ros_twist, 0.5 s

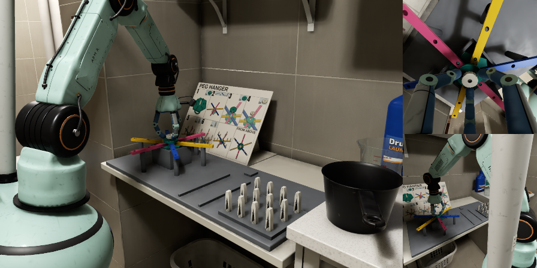R 442 190 128, 2 -3 -100, -96 -27 -1, 38, tips 0 -27 147, 23 13 147, -24 14 146. Base. Camera -288 -783 479, 65 71 -28, 73 -68 -2

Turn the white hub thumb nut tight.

twist: {linear: {x: 0.000, y: 0.000, z: 0.000}, angular: {x: 0.00, y: 0.00, z: 0.00}}
gripper: {position: 0.012}
thumb: {thumb_x: 0.000, thumb_y: 0.014, thumb_z: -0.003}
index: {index_x: -0.014, index_y: -0.008, index_z: -0.004}
middle: {middle_x: 0.010, middle_y: -0.004, middle_z: -0.003}
cmd_vel: {linear: {x: 0.000, y: 0.000}, angular: {z: 0.000}}
